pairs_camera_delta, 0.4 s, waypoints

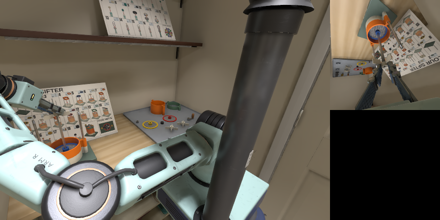R -397 1 551, -1 27 96, -99 -14 3, 21. Base. Camera 499, 6 -91 -40

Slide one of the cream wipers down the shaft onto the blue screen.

position x=+0 y=+8 z=+5 grip=-20 | base forward=+0 left=+0 turn_left=+0.0
